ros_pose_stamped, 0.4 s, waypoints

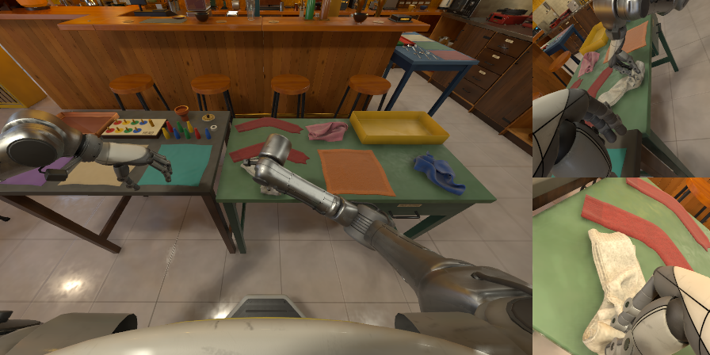R 564 -9 853, -26 0 -97, 97 0 -26, 2, tips 16 36 136, 26 54 136, 7 55 137, -11 52 131. L 461 343 1000, 0 0 -100, -50 87 0, 69, tips 12 -8 134, 25 -94 135, 7 -93 135, -11 -94 131. Base. Head 0 50. Camera 132 2 1415, 64 0 -77, 0 -100 0
right_pose: {position: {x: 0.5644, y: -0.0091, z: 0.8528}, orientation: {x: -0.700, y: -0.702, z: 0.092, w: 0.094}}
right_gripper: {position: 0.0020}
right_thumb: {thumb_x: 0.0160, thumb_y: 0.0364, thumb_z: 0.1362}
right_index: {index_x: 0.0256, index_y: 0.0536, index_z: 0.1356}
right_middle: {middle_x: 0.0073, middle_y: 0.0554, middle_z: 0.1365}
right_ring: {ring_x: -0.0113, ring_y: 0.0519, ring_z: 0.1311}
left_pose: {position: {x: 0.4611, y: 0.3426, z: 0.9998}, orientation: {x: -0.256, y: 0.967, z: 0.001, w: 0.002}}
left_gripper: {position: 0.0692}
left_thumb: {thumb_x: 0.0116, thumb_y: -0.0081, thumb_z: 0.1341}
left_index: {index_x: 0.0250, index_y: -0.0937, index_z: 0.1355}
left_middle: {middle_x: 0.0066, middle_y: -0.0934, middle_z: 0.1354}
left_ring: {ring_x: -0.0115, ring_y: -0.0942, ring_z: 0.1314}
base: {forward: 0.0000, left: 0.0000, turn_left: 0.000}
head: {pan: -0.002, tilt: 0.871}

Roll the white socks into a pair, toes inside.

right_pose: {position: {x: 0.5776, y: -0.0088, z: 0.8491}, orientation: {x: -0.680, y: -0.684, z: 0.185, w: 0.186}}
right_gripper: {position: 0.0000}
right_thumb: {thumb_x: 0.0189, thumb_y: 0.0628, thumb_z: 0.1273}
right_index: {index_x: 0.0219, index_y: 0.0413, index_z: 0.1310}
right_middle: {middle_x: 0.0064, middle_y: 0.0480, middle_z: 0.1331}
right_ring: {ring_x: -0.0113, ring_y: 0.0515, ring_z: 0.1309}
left_pose: {position: {x: 0.4609, y: 0.3426, z: 0.9998}, orientation: {x: -0.256, y: 0.967, z: 0.001, w: 0.002}}
left_gripper: {position: 0.0693}
left_thumb: {thumb_x: 0.0114, thumb_y: -0.0077, thumb_z: 0.1340}
left_index: {index_x: 0.0250, index_y: -0.0941, index_z: 0.1355}
left_middle: {middle_x: 0.0065, middle_y: -0.0933, middle_z: 0.1355}
left_ring: {ring_x: -0.0114, ring_y: -0.0947, ring_z: 0.1313}
base: {forward: -0.0001, left: 0.0000, turn_left: 0.000}
